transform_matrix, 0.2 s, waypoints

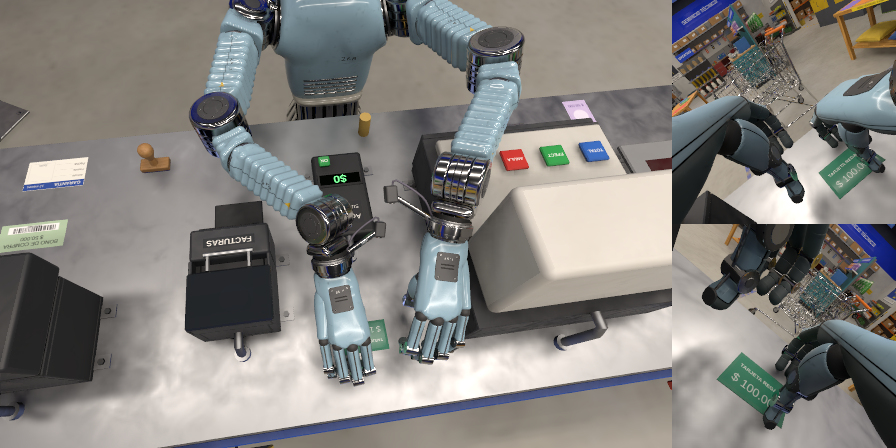R 829 -52 15, 2 1 -100, 100 7 2, 59, tips 16 51 128, 25 127 127, 6 126 127, -11 128 122, -28 131 106. L 817 38 93, 0 -14 -99, -98 21 -3, 54, tips 16 -54 128, 25 -124 127, 6 -125 127, -11 -125 122, -27 -128 106. Camera 927 -110 712, -43 8 -90, 14 99 2
right matrix: -0.072 0.997 0.023 0.829 0.997 0.071 0.008 -0.052 0.007 0.024 -1.000 0.015; gripper: 0.059; thumb: 0.016 0.051 0.128; index: 0.025 0.127 0.127; middle: 0.006 0.126 0.127; ring: -0.011 0.128 0.122; little: -0.028 0.131 0.106
left matrix: -0.215 -0.977 0.000 0.817 -0.967 0.212 -0.138 0.038 0.134 -0.030 -0.991 0.093; gripper: 0.054; thumb: 0.016 -0.054 0.128; index: 0.025 -0.124 0.127; middle: 0.006 -0.125 0.127; ring: -0.011 -0.125 0.122; little: -0.027 -0.128 0.106

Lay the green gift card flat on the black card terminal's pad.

right matrix: -0.079 0.997 0.016 0.829 0.997 0.079 0.001 -0.054 0.000 0.016 -1.000 0.000; gripper: 0.050; thumb: 0.016 0.056 0.128; index: 0.025 0.122 0.127; middle: 0.006 0.121 0.127; ring: -0.011 0.123 0.122; little: -0.028 0.126 0.106
left matrix: -0.214 -0.977 -0.002 0.819 -0.967 0.212 -0.137 0.038 0.135 -0.028 -0.991 0.091; thumb: 0.016 -0.053 0.128
